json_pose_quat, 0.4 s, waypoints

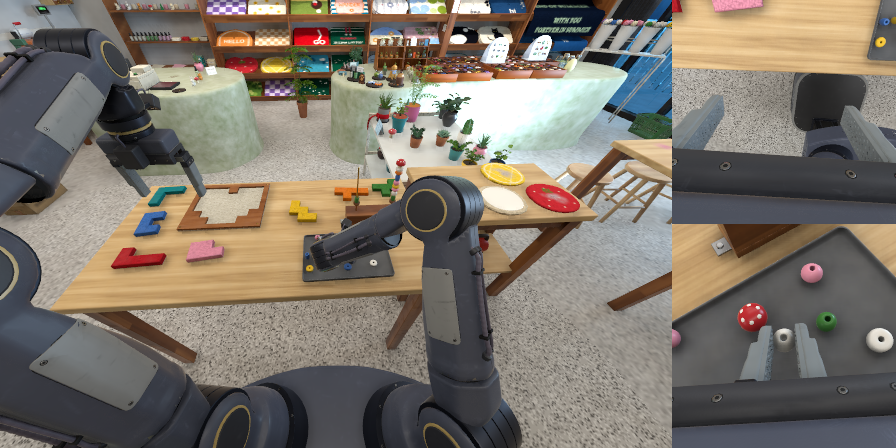R 531 -44 46, 64 -30 -71, -42 -91 0, 20. L 433 342 377, 0 0 -100, 0 -100 0, 110. Camera 53 1 670, 69 -1 -73, -1 -100 0
{"right": {"position": [0.531, -0.044, 0.046], "rotation": [0.082, 0.902, -0.200, 0.373], "gripper": 0.020}, "left": {"position": [0.433, 0.342, 0.377], "rotation": [0.000, 1.000, 0.000, -0.001], "gripper": 0.110}}

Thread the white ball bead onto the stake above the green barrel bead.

{"right": {"position": [0.564, -0.049, 0.128], "rotation": [0.082, 0.903, -0.201, 0.371], "gripper": 0.013}, "left": {"rotation": [0.000, 1.000, 0.000, 0.000]}}
